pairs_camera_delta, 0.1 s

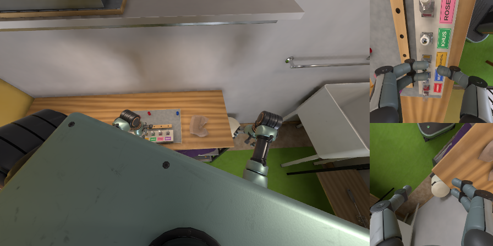R 342 93 736, 0 43 90, -76 -59 28, 80, tips 0 -49 146, 12 48 146, -12 48 146. L -264 73 836, 1 41 91, 5 91 -41, 14, tips 0 18 129, 12 -13 126, -12 -12 125. Base. Head 22 64. Camera 866, 0 -43 -90

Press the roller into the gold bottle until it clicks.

R: position x=-1 y=-2 z=+0 rotation rx=-0.1 ry=+0.0 rz=+0.0 grip=+1 thumb thumb_x=+0 thumb_y=+0 thumb_z=+0 index index_x=+0 index_y=+0 index_z=+0 middle middle_x=+0 middle_y=+0 middle_z=+0 | L: position x=-3 y=+11 z=+10 rotation rx=-1.7 ry=-0.2 rz=-0.3 grip=+13 thumb thumb_x=+0 thumb_y=-1 thumb_z=+0 index index_x=+0 index_y=-13 index_z=+12 middle middle_x=+0 middle_y=-14 middle_z=+13 | base forward=+0 left=+0 turn_left=+0.0 | head pan=-0.1 tilt=+0.0
